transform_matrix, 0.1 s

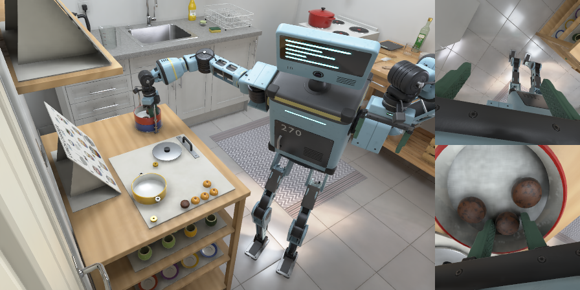R 221 -750 68, -4 13 -99, -93 -36 -1, 41. L 341 266 435, 0 0 -100, 0 -100 0, 110. Base. Camera 1240 226 970, -69 -39 -62, -53 84 6
right matrix: 0.353 -0.935 -0.039 0.221 -0.926 -0.355 0.131 -0.750 -0.137 -0.010 -0.991 0.068; gripper: 0.041
left matrix: 1.000 0.002 0.002 0.341 0.002 -1.000 -0.002 0.266 0.002 0.002 -1.000 0.435; gripper: 0.110
base: 0.000 0.000 0.000

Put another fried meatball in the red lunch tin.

right matrix: 0.353 -0.935 -0.039 0.220 -0.926 -0.355 0.131 -0.750 -0.136 -0.010 -0.991 0.068; gripper: 0.051
